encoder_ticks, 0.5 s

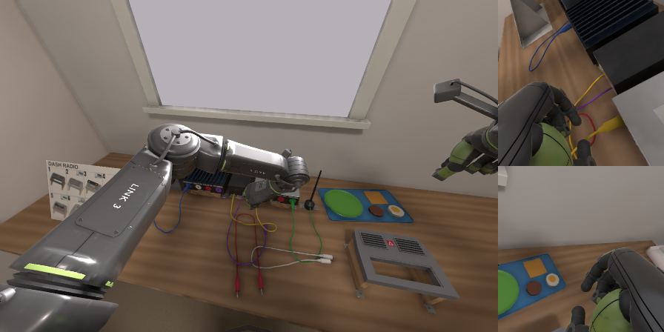R joints 136 65 -110 117 -107 95 -88, 462 -343 1034, 17 4 -99, 71 -70 9, 10, tips 17 29 107, 17 65 108, 6 43 74, -10 40 66, -22 39 59. L joints 99 4 -113 80 -93 102 -11, 501 59 794, 16 -4 -99, 3 -100 4, 10, tips 18 -30 107, 18 -65 108, 6 -44 74, -10 -40 65, -22 -39 60. Torso joints 288. Base. Head 11 38. Camera 107 15 1270, 77 15 -62, 19 -98 0
3593,2786,795,3380,833,3133,1044,10,17,29,107,17,65,108,6,43,74,-10,40,66,-22,39,59,3169,2089,764,2960,984,3203,1922,10,18,-30,107,18,-65,108,6,-44,74,-10,-40,65,-22,-39,60,288,0,0,2048,2176,2479

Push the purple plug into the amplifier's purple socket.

3592,2785,794,3379,833,3132,1044,10,17,29,107,17,64,108,6,43,73,-10,40,66,-21,39,59,3131,2035,779,3134,1018,3243,2146,10,18,-30,107,18,-65,108,6,-44,74,-10,-40,65,-21,-39,59,289,0,0,2048,2175,2479
